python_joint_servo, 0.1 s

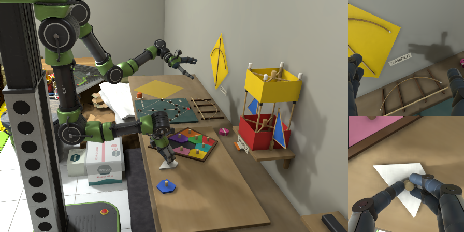R joints 3 -5 104 34 -101 56, 476 -177 44, 36 0 -93, 47 -86 18, 6, tips 0 -10 146, 12 14 147, -12 12 147. L joints 30 22 90 60 -95 19, 708 376 283, 92 -17 -35, -30 -88 -36, 126, tips 0 75 145, 12 -74 147, -12 -74 147. Torso joints 665. Base. Camera 264 -1363 866, 17 88 -45, 98 -18 3
right.servo_j([0.052, -0.090, 1.817, 0.599, -1.758, 0.979])
right.gripper.move(0.006)
right.move_thumb(0.000, -0.010, 0.146)
right.move_index(0.012, 0.014, 0.147)
right.move_middle(-0.012, 0.012, 0.147)
left.servo_j([0.524, 0.389, 1.566, 1.049, -1.664, 0.324])
left.gripper.move(0.126)
left.move_thumb(0.000, 0.075, 0.145)
left.move_index(0.012, -0.074, 0.147)
left.move_middle(-0.012, -0.074, 0.147)
torso.move(0.665)
base.move(0.000, 0.000, 0.000)

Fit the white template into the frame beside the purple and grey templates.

right.servo_j([0.052, -0.089, 1.823, 0.599, -1.764, 0.982])
right.gripper.move(0.000)
right.move_thumb(0.000, -0.001, 0.142)
right.move_index(0.012, 0.009, 0.144)
right.move_middle(-0.012, 0.005, 0.144)
